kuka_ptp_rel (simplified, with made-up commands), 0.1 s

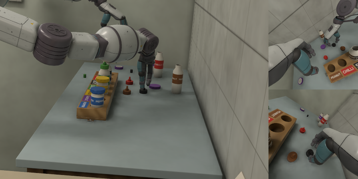R joints 96 -3 -78 56 87 -56 -35, 768 329 45, 1 2 -100, 6 100 2, 43, tips 21 26 153, 34 90 154, 9 90 154. L joints 142 94 -115 127 63 -66 49, 580 470 219, 0 0 -100, -99 -16 0, 51, tips 21 -22 153, 34 -93 155, 9 -94 154. Torso joints 455. Base. Camera 1040 -1432 554, -17 94 -29, 98 20 7

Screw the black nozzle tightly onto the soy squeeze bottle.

R: PTP_REL {A1 0.29, A2 -0.01, A3 -1.51, A4 -0.43, A5 1.37, A6 1.10, A7 -0.44}
R: GRIP(43.5)
